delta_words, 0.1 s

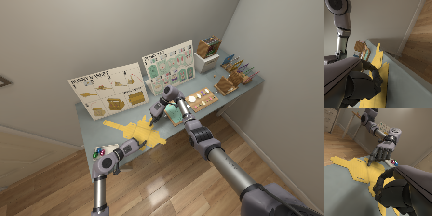R -38 697 304, -14 98 -13, -72 -19 -67, 0, tips 33 78 95, 26 110 121, 5 40 64, -11 37 59, -27 36 55. L -169 725 144, -1 85 53, -93 19 -32, 0, tips 33 -78 95, 26 -110 121, 5 -40 64, -11 -37 59, -27 -36 55. Base. Camera 728, 0 87 49, 100 0 0

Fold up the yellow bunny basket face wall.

R right 1 up 6 away 5t500500501i500500500m500500500r500500500l500500500 L left 3 down 6 near 1 tipnear 1 tipleft 2t500500500i498517505r500500500l500500501 B500500500
